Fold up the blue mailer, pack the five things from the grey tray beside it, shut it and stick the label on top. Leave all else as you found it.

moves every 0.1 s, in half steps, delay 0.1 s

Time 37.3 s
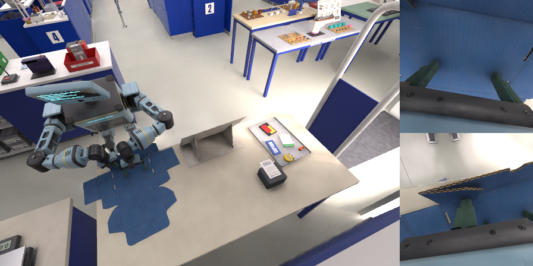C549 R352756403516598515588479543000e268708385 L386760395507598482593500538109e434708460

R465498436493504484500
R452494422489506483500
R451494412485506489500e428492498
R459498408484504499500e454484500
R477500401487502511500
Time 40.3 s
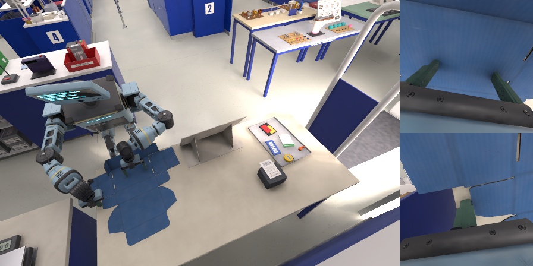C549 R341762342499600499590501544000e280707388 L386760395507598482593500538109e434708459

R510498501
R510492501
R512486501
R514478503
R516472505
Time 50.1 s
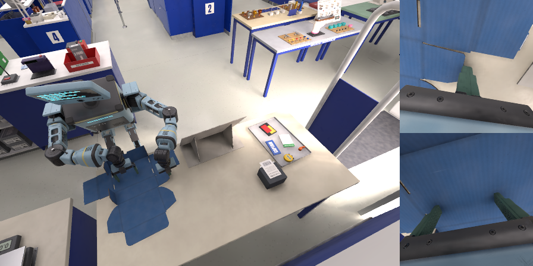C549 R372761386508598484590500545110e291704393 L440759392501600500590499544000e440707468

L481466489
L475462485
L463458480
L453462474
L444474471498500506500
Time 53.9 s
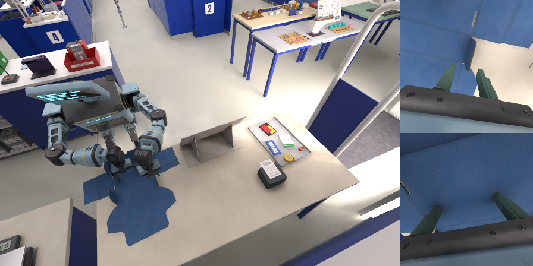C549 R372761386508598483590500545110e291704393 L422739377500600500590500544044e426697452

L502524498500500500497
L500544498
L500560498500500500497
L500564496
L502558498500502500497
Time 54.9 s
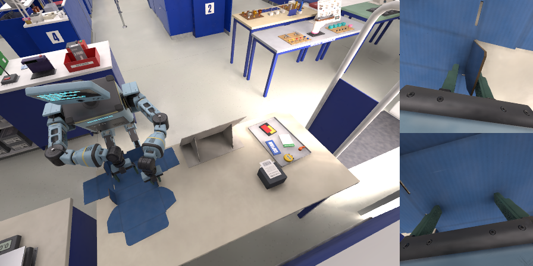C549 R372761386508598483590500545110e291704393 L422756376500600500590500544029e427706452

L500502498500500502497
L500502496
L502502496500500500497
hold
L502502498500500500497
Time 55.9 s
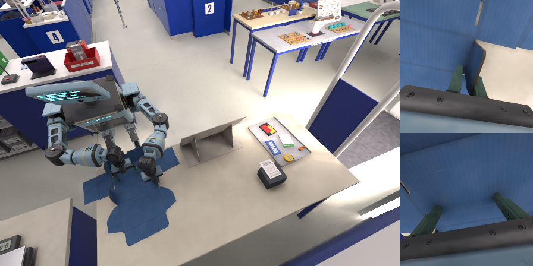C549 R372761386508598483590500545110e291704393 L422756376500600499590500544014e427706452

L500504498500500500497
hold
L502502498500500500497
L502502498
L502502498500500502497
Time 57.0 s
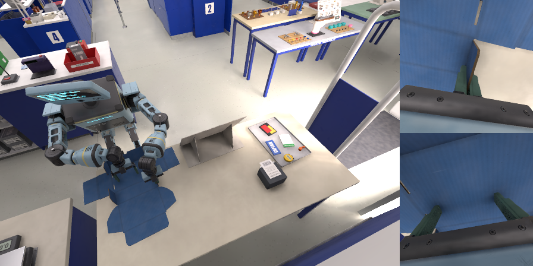C549 R372761386508598483590500545110e291704393 L423756376500600499590500544002e428705453

L492486506494500500500
L491480513494500500500
L489476517492502498500
L487474521490502497500
L483474527490500497500
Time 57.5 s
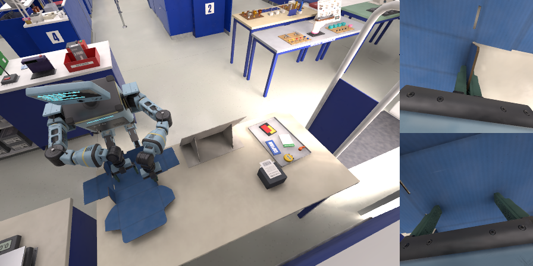C549 R372761386508598484589500545110e291704393 L421753379504600492590500544003e433703458

L480476533488500497500
L478478535488502497500
L476486539488502497500
L474494541488502497500
L474502541488504499500
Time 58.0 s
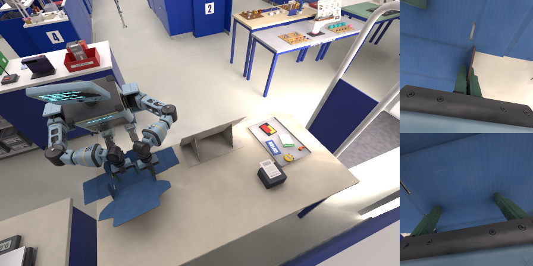C549 R372761386508598484589500546110e291704393 L418748387511597479589499545003e441702468

L476510541490504497500
L476518539492502498500
L478524535492502498500
L479528529492504498500
L483530525494502498500
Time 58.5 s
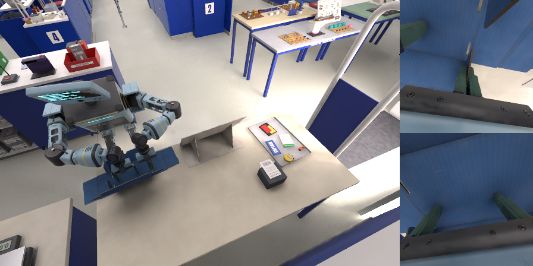C549 R372761386508598484589500546110e291704393 L413749397517593467589500545003e446703478

L487532517498502500500
L491530511
L494526504
hold
hold
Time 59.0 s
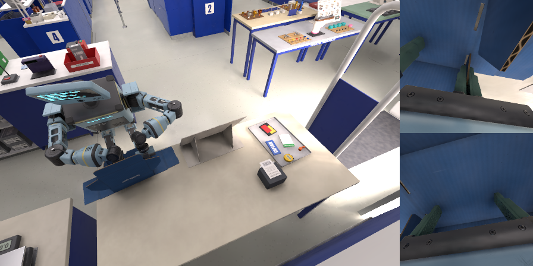C549 R372761386508598484589500546110e291705393 L411753401519591462589500545003e448705481

hold
R498514500
R496494504502502502460
R490460509502502502460
R482424509504502502460 L500510498502502502500
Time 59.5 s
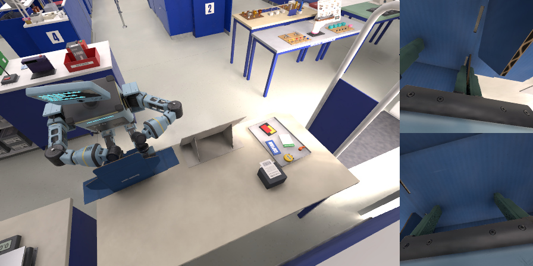C549 R372761387507599484589500545103e291704393 L410754401519591463590500544003e448706481

R466408510506500504460e478446493 L500510498
R452410508508500506460e461448490
R438418507512500505460e449456487
R424432506514500507460
R410456509512500507469
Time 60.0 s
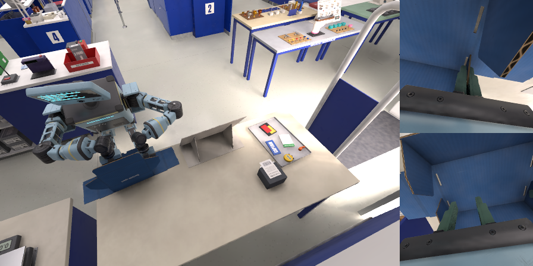C549 R361739390505599491589500545031e283692390 L410754401518591463590500544003e448706481

R406488511512500507500
R430518506
R462538500506500504500
R491536490
R507522480
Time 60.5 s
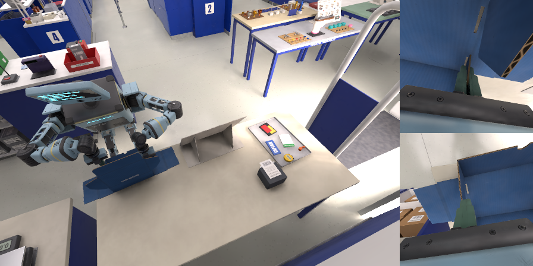C549 R342737391500600499589500545000e266693386 L410754401518591463590500544003e448706481

R513518475
R515518475
R515520477
R515520479 L500512498
R513520481 L500520498
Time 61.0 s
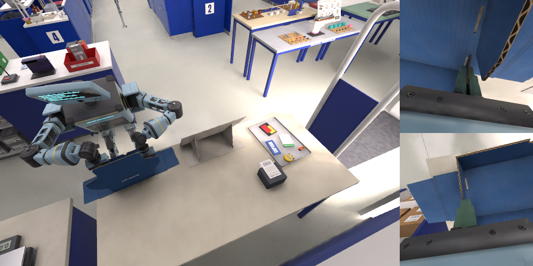C549 R345740385500600500589501545000e269695386 L410754401518591463590500544003e448706481

R509518486 L500530498
R506512492 L502540498
R504506496 L502546498
L502542502
R498498498 L502538500
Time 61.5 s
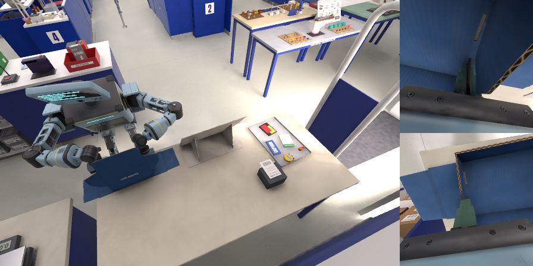C549 R347743382499600500589501545000e271696386 L410758400518591462590500543003e448708481

R483480489 L502536500
R465464478
R436476469
R416498462
R408516461502500498500
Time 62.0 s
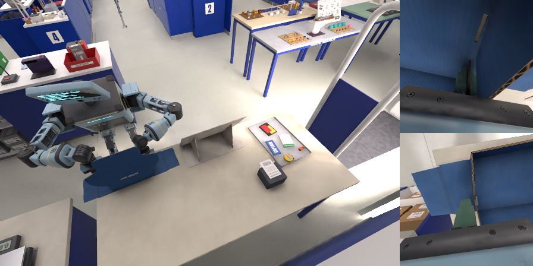C549 R339738379500600500589500545000e263694385 L410760400517592464590500543003e447708480

R410524463e408516501
R412532463502500496500e408516507
R416540462504500494500e412524511
R418546464504500494500e417528516 Le502508504
R424552468504500496500
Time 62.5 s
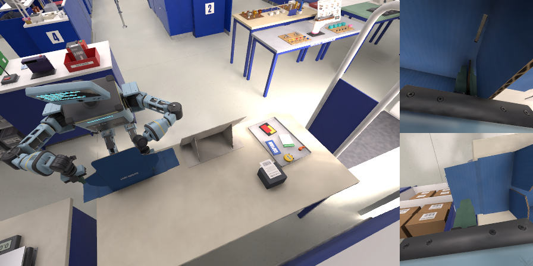C549 R314745369504600501589496545000e238699385 L410760400517592464590500543003e447709480

R449564477504500494500
R475580487504500494500
R494570494502500496500
R500550498
R502526500
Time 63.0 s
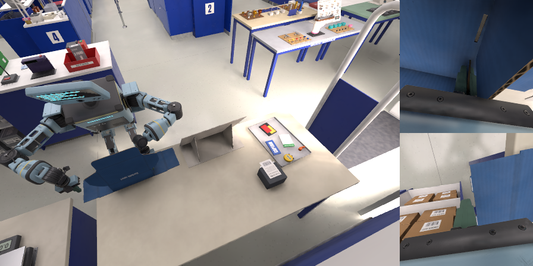C549 R302762364509600504589490545000e226709389 L410760400517592464590500543003e447708480

R502510498
hold
hold
R516502501507506486500
R526502505515510471500
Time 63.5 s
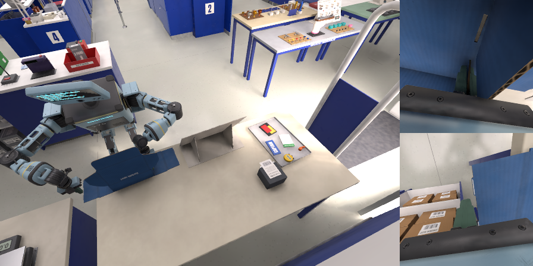C549 R302766364510599504589489545000e226710389 L410760400517592464590500543003e447708480

R518498503513508473500
R510488501509504480500
R510474501505500486500
R512466501505498490500e496486500
R522458501504498492500
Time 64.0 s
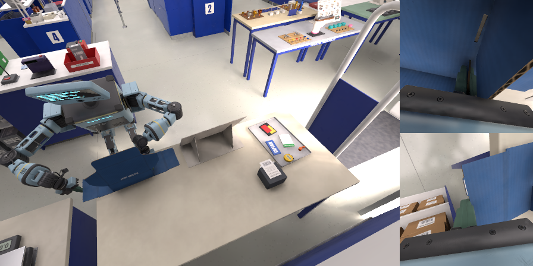C549 R305762365530595513587468538000e221713391 L410760400517592464590500543003e447708480

R532456502504500492500
R536456502
R536458502
R546440504498500502500
R556422507496500506522
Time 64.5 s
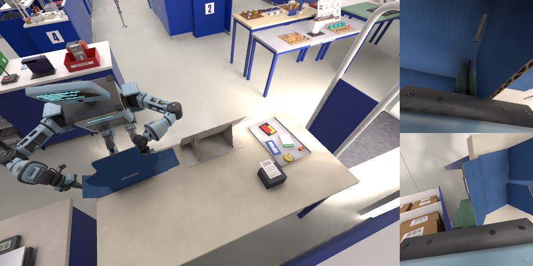C549 R312750366534593515585463538000e224709389 L410760400518592464590500544003e447708480

R563422511498500506500
R565434513500500504540
R569452514500500500527e560466489
R575470518500500500537
R577494524
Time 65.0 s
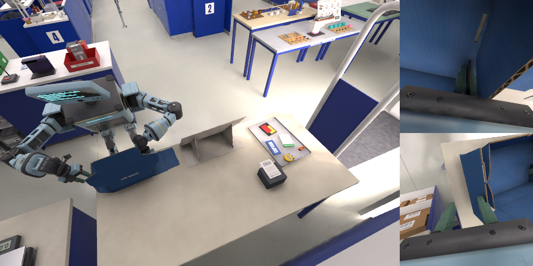C549 R329732370531594514586466538053e240699385 L410760400518592464590500544003e447708480

R578514528500502500528
R569538524
R559556521498500500500
R551552513488504501500
R546538508476506501490
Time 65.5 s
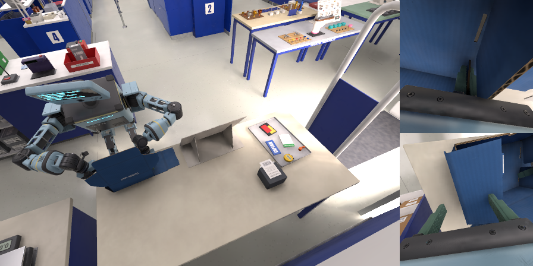C549 R347739377532594512586466538088e255700384 L410760400518592464590500544003e447707480

R536530502468508508500
R524530501465508514478
R514530497463506516500e538470506
R508530496465504516468e536476506
R504532494469502516500
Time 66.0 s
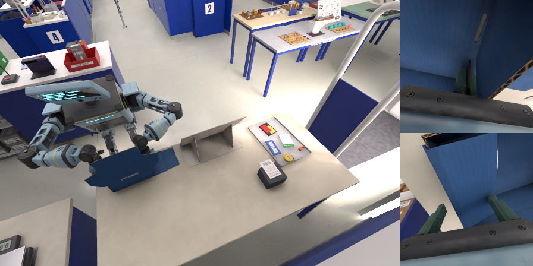C549 R354746378523595481591487540081e264697385 L410760400518592464590500544003e447707480

R500534494473502513472
R496532492478502507500
R496536496486500499490
R492534494492500496500
R496536498496498498488
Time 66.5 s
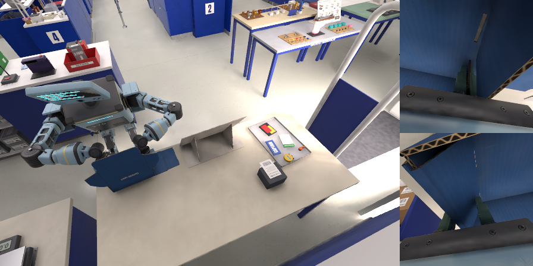C549 R353753377517590460592500540037e269695386 L410760400517592464590500544003e447708480

R492522494
R494518496502500502490
R488518495502502502490
R484518493502502504490
R486520493500502508490
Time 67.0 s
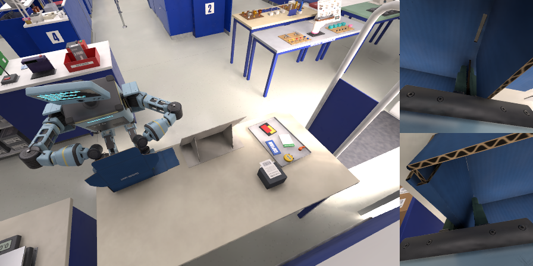C549 R351755376521589459591497541023e265697385 L410760400517592464590500544003e447708480

R486520493501502510490
R488520495501500510490
R488520495501500510490
R488520495501502510491
R490520495501502510491
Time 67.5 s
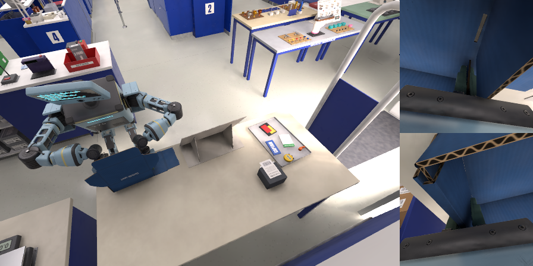C549 R351755376521589459591497541018e264697385 L410760400517592464590500544003e447708480

R490520495500500508492
R492520496500500508493
hold
R496514498
R496508498
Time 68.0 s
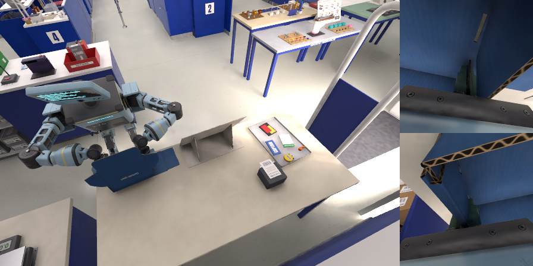C549 R350755375519589458591500541009e265697385 L410760400517592464590500544003e447708480

R498502498
R498498498
hold
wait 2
R498510498
R498518498
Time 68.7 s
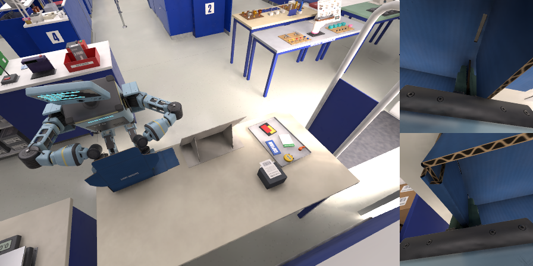C549 R350755375518589458591500541009e265697385 L410760400517592464590500544003e447708481

R498526498
R498536498
R498546498
R498552498504502504508
R498552498
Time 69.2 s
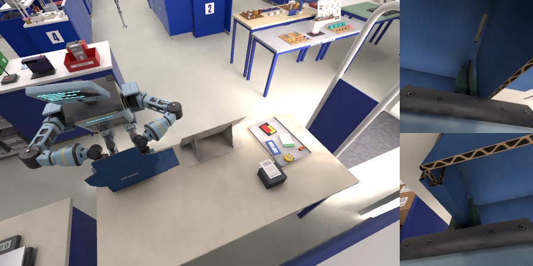C549 R350756375519589458591500541010e265698385 L410760400517592464590500544003e447708480

hold
hold
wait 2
R500530494498500500492 L500518496498504500514
R502528496 L500508492498508500507
R502528496498500500504 L502496492498508500500
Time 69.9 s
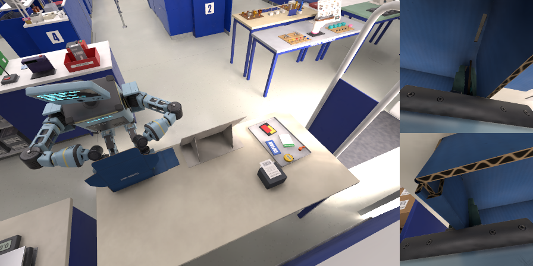C549 R349758376517590460591500541009e265699385 L410760400516592464591501542015e447708480

L506480494
L506452492500500500500
R502526496 L505428490504500502500
R502516496 L504408492510500503500
R500504494 L506400502514500505500
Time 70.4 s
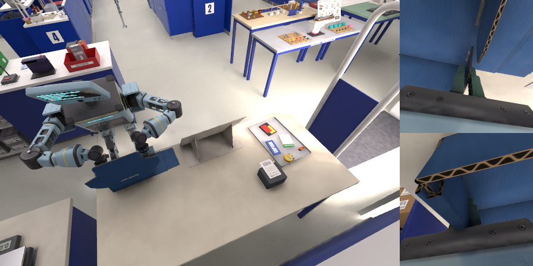C549 R349758376517590460591501541009e265699385 L411747399515592465592501540010e447704480

R485502483498496498500 L519416519520500507500e496454498
R468502470498492500500 L530444537527498511490
R450502459498488500500 L534482542522496509500
R441502451498486500500 L536512540516494507500
R448502455498488500500e434498501 L536528540512492505500
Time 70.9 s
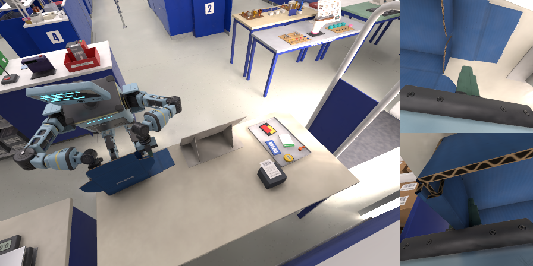C549 R342758369520590462588500547009e257699384 L417732407507598482591501541000e447695481

R460504464498490500500e450498503 L536530540512492505500
R477514481e472506501 L536530540512494505500e512510535
R492526492e492512500 L536530540512492505500
R498528498 L536532538512492505500
L534538536512492505500
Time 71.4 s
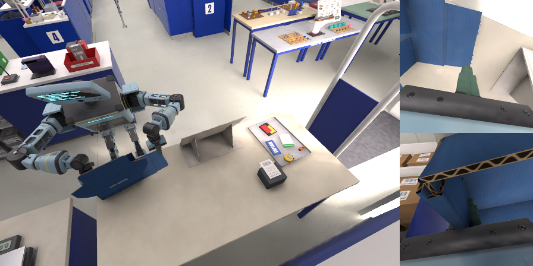C549 R335758363522590463585500552009e247699384 L426740418502600494588501548000e451698491

L527544527510494503500
L519550519
L511554509
L504556504502500500500
L500552500
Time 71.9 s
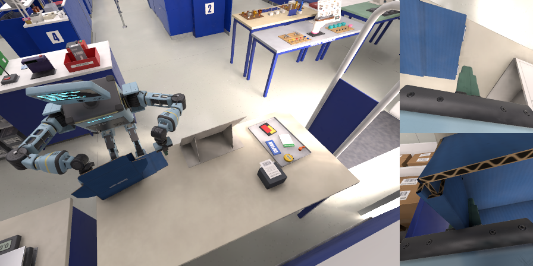C549 R335758363522590463585500552009e247699384 L432753424500600499586500551000e453703497

L500544498
L500534498
L500526498
hold
L500506498
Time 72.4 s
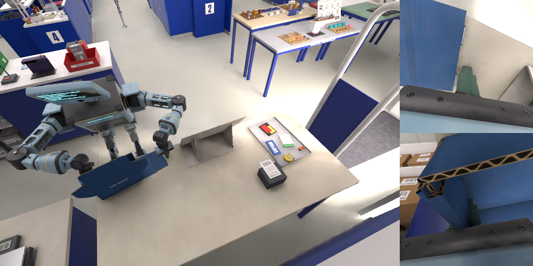C549 R335758363522590463585500552009e247699384 L432761424500600500586500551000e453707497

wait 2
R498528496502500494500 L492506498
R496528496503500490500 L484506499500498500500
L478506495
L480504493
L488502493
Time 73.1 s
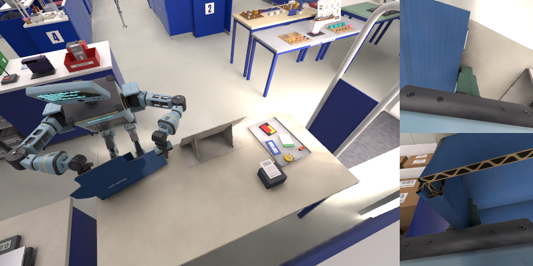C549 R335758363526590465585495552009e244700384 L430761424501600499586500552000e452707497

L496496492500500504500
L496492492495500512500
L496486494489500521500
L492482494485500527500
R498528498496500502500 L492476492482500531500
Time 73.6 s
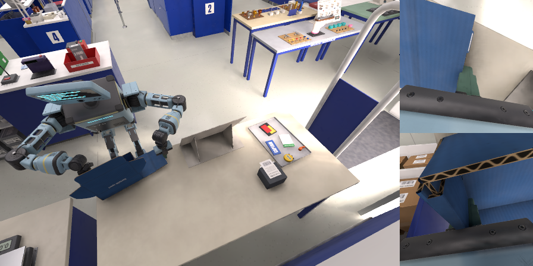C549 R335758363526590465585495552009e244700384 L428760423492600496585509551000e453707499

R498528498496500504500 L487470489482500533500
R498528498496500504500 L483468487484500531500e503492526
R498528498496500504500 L475470483489500519500e500492506
R498528498496500504500 L469466480e499490486
L460446472502500498500
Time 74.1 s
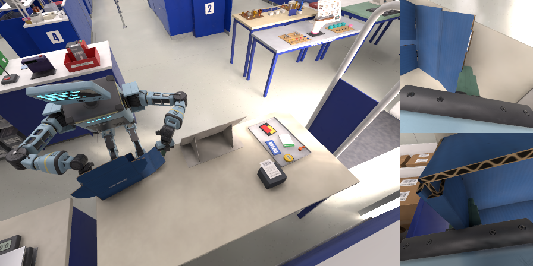C549 R335758363523590463586499552009e246699384 L424752421468593480579538548000e454707507

L454424466506500494522
L450422463504500494500
L446436465502500496540
L440454463500500498530
L434472459500500500539
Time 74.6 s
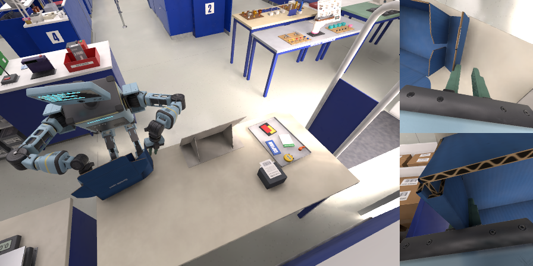C549 R335758363522590463586500551009e246699384 L412734413470594482580535548031e452700493

L430494458
L432514457500500500529
L438538461e477506449
L446556467500500498500e480508459
L456552466493496490500
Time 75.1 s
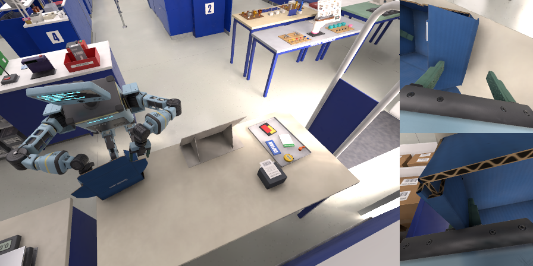C549 R335758363522590463586500551009e246699384 L395733403470594481580535548089e446699478

L464542468487492481489
L477534473488492471500
L485530481490494462482
L493530486490496460500
L500530492492496460490
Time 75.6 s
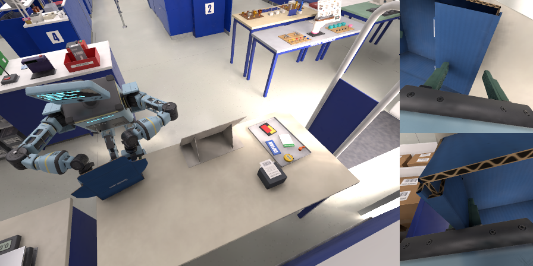C549 R335758363522590463586500552009e247698384 L386743396491596472584522550066e440698468

L502530494492496464500
L504534496494498470490
L506536500493500480500
L504538500491502490490
L506536502494500496500
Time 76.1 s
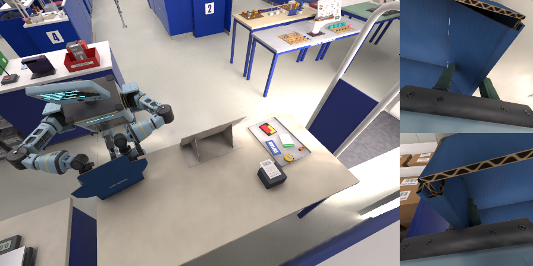C549 R335758363522590463586500552009e247698384 L387750395520592466586500552047e435697461

L504536502496502500490
L508524502498502502488
L506516502500500502490
R500528498 L510516503502500502490
L514516505504500500490
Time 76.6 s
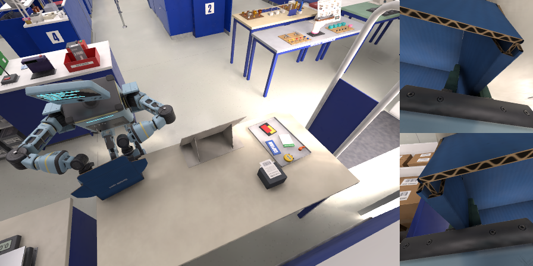C549 R334758363522590463586500551009e247698384 L389754396522589461586501552026e437699463

L512516505506500498490
L512518505506500496490
L510518503506500496490
L510518503506500496490
L510518503506500496491
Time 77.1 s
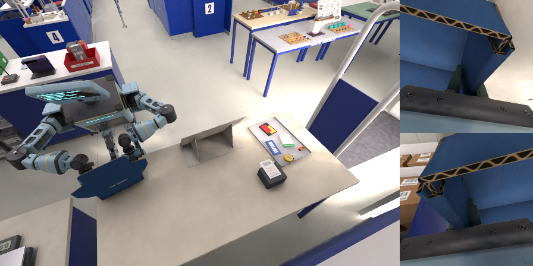C549 R334758363522590463586500551009e247698384 L390754397521589460586504552019e439700465

L508518504506500496491
hold
hold
L506512502
L504508500506502498500
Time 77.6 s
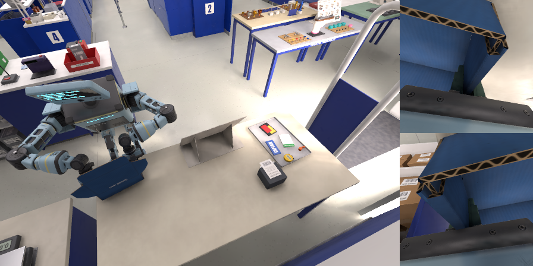C549 R334758363522590463586500551009e247698384 L391754397522589460585503552012e439700466

L504502500
L504498500
L504498500504500500496
hold
hold
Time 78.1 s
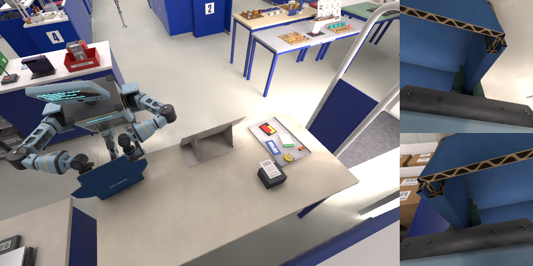C549 R334758363522590463586500552009e246698384 L391754397523589461586500551010e438699465

L502500500502500502504
hold
hold
L502508500500500502508
L502518500e504504504
L502526500e502504502
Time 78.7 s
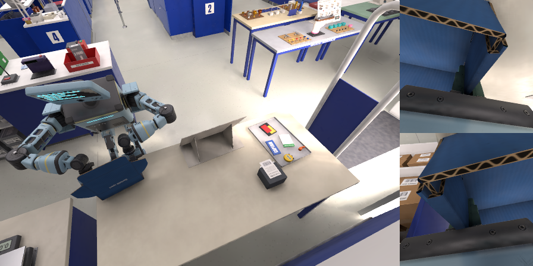C549 R334758363522590463586500552009e247698384 L391754397523589462586500552009e438699465

L502534500502502502500
L502540500
L502540500502502502508
L502538498
hold
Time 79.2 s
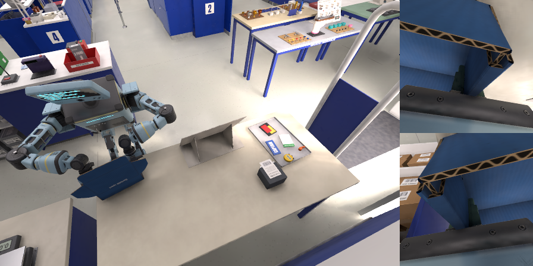C549 R335758363522590463586500552009e247698384 L391757398523590462585500552010e438700465

hold
R500516498 L504518496498502500492
R500504498 L504502496
R500490498 L504488496
R500472498 L504472496498502500504
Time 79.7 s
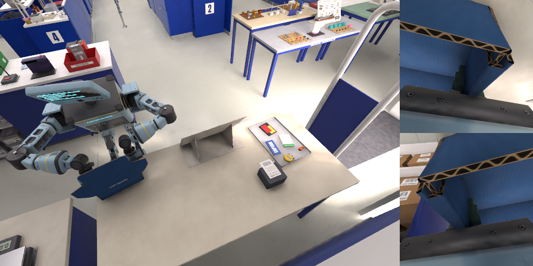C549 R334758363522590463586500551009e246698384 L391757398522590463585500552009e438700465

R494450502498498500500 L498448500
R488436503 L492434502
R472430507 L478428505
R457432512500502502500 L464430506500504500500
R435444519500506502500 L448442505500506500500
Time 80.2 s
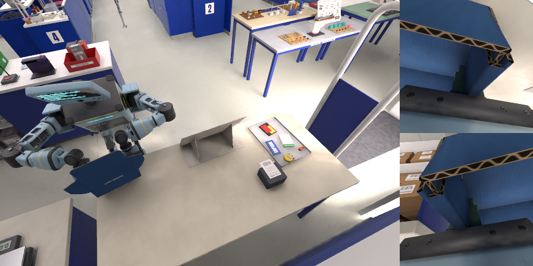C549 R332745364522590462586500551009e243692385 L388744398522590462586500551009e437693464

R421458524500508502500 L436458507500508500500e468468472
R413470527500508502500e423484526 L428468508500508500500e464470468
R411478527500508502500e419488530 L426476510500508500500
R409480527500508502500 L424478510500508500500
R409480527500508502500 L424478510500510500500
